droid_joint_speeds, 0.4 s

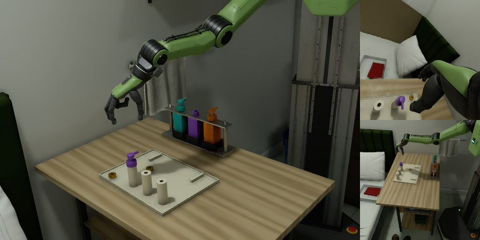R joints 42 31 46 -62 40, 615 -538 1016, 0 0 -100, 56 -83 0, 67, tips 15 6 125, 24 88 125, 7 88 125, -10 40 66. Torso joints 885. Base. Camera 1615 103 1505, -84 -38 -40, -40 92 -5

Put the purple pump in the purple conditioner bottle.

[-0.01, -0.01, -0.04, 0.05, 0.01, 0.30, 0.000, 0.000, 0.000, 0.000, 0.000, 0.000, 0.000, 0.000, 0.000, 0.000, 0.000, 0.000, -0.101, 0.000, 0.000, 0.000]
